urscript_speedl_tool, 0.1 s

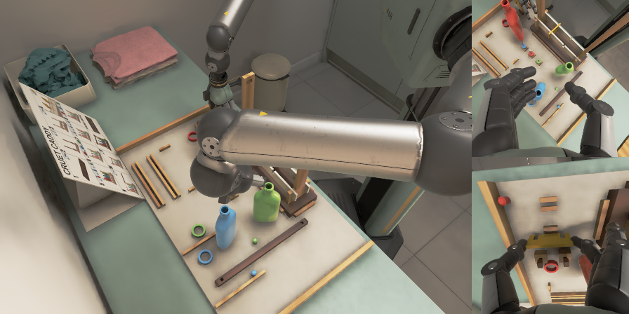R -65 882 850, -2 100 0, 58 1 -82, 70, tips 0 -47 145, 23 90 139, 0 41 146, -23 90 139. L -2 639 421, 15 84 52, 97 -3 -24, 46, tips 0 33 144, 23 -31 146, 0 -31 146, -23 -32 146. Base. Camera 949, -1 80 60, 100 1 0

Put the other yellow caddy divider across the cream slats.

speedl(in_tool([0.001, 0.005, -0.038, 0.00, 0.00, 0.00]), a=5) # right
rq_move(143) # right
set_thumb([0.000, 0.000, 0.000]) # right
set_index([0.000, -0.029, 0.018]) # right
set_middle([0.000, 0.000, 0.000]) # right
set_ring([0.000, -0.028, 0.017]) # right
speedl(in_tool([0.000, 0.000, 0.000, 0.00, 0.00, 0.00]), a=5) # left
rq_move(160) # left
set_thumb([0.000, 0.000, 0.000]) # left
set_index([0.000, 0.000, 0.000]) # left
set_middle([0.000, 0.000, 0.000]) # left
set_ring([0.000, 0.000, 0.000]) # left
set_base([0.000, 0.000, 0.00])
